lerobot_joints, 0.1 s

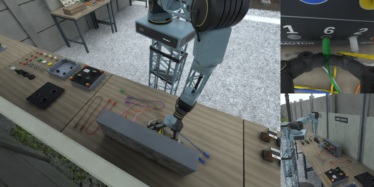R joints -56 73 3 110 56 -46 76, 506 438 50, 67 0 -75, 20 -97 17, 0, tips 0 -13 157, 30 111 168, 0 9 158, -30 115 165. Torso joints 821. Camera 781 546 855, -43 -45 -78, -70 71 -3
{"j1.pos": -55.9, "j2.pos": 72.6, "j3.pos": 3.4, "j4.pos": 110.3, "j5.pos": 56.2, "j6.pos": -46.0, "j7.pos": 75.9, "grip.pos": 0, "thumb_x.pos": 0.0, "thumb_y.pos": -12.7, "thumb_z.pos": 156.6, "index_x.pos": 30.3, "index_y.pos": 111.3, "index_z.pos": 167.8, "middle_x.pos": 0.0, "middle_y.pos": 9.5, "middle_z.pos": 158.4, "ring_x.pos": -30.3, "ring_y.pos": 114.8, "ring_z.pos": 164.9, "t1.pos": 820.9}

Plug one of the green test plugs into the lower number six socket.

{"j1.pos": -55.4, "j2.pos": 72.9, "j3.pos": 3.1, "j4.pos": 109.3, "j5.pos": 56.1, "j6.pos": -45.6, "j7.pos": 75.3, "grip.pos": 0, "thumb_x.pos": 0.0, "thumb_y.pos": 3.4, "thumb_z.pos": 146.6, "index_x.pos": 30.3, "index_y.pos": 104.4, "index_z.pos": 171.7, "middle_x.pos": 0.0, "middle_y.pos": -15.8, "middle_z.pos": 141.2, "ring_x.pos": -30.3, "ring_y.pos": 106.8, "ring_z.pos": 169.9, "t1.pos": 821.0}
